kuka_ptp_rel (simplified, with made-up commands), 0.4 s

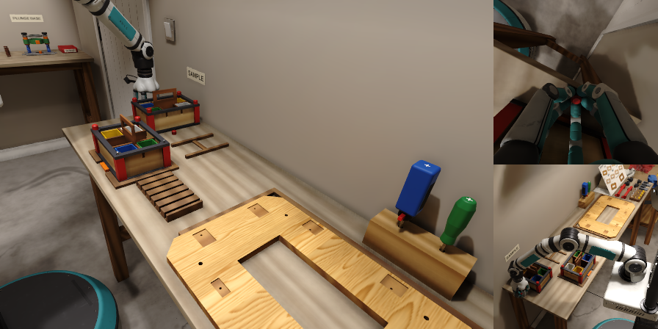R joints -13 65 68 0 47 48, 702 154 15, 0 0 -100, 83 -56 0, 17, tips 0 -15 147, 16 -6 147, 10 14 147, -9 13 147, -15 -5 147. Torso joints 798. Base. Camera 19 -942 484, 68 53 -51, 64 -77 7

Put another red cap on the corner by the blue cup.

GRIP(0.0)
SET_thumb({thumb_x 0.0, thumb_y 6.9, thumb_z -3.9})
SET_index({index_x -13.0, index_y 4.6, index_z -6.1})
SET_middle({middle_x -4.4, middle_y -7.0, middle_z -5.6})
SET_ring({ring_x 5.5, ring_y -8.1, ring_z -6.5})
SET_little({little_x 11.6, little_y 3.8, little_z -6.5})
